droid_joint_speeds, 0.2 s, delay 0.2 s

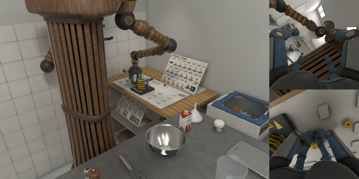R joints 31 62 -117 100 56 -72 76, 528 -32 891, 0 0 -100, 100 9 0, 13, tips 0 -16 179, 16 0 179, 0 16 179, -16 0 179. L joints -48 -36 51 141 136 -82 130, 258 94 1388, -25 -92 30, 38 19 90, 138, tips 0 79 179, 78 0 179, 0 -79 179, -78 0 179. Torso joints 572. Base. Camera -1034 -995 1714, 76 48 -44, 52 -85 -2

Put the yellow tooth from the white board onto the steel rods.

[0.01, 0.08, 0.02, -0.13, 0.12, 0.07, -0.17, 0.93, 0.000, 0.000, 0.000, 0.000, 0.000, 0.000, 0.000, 0.000, 0.000, 0.000, 0.000, 0.000, 0.00, 0.00, 0.01, 0.01, 0.00, 0.01, 0.01, 0.29, 0.000, 0.000, 0.000, 0.000, 0.000, 0.000, 0.000, 0.000, 0.000, 0.000, 0.000, 0.000, -0.005, 0.000, 0.000, 0.00]
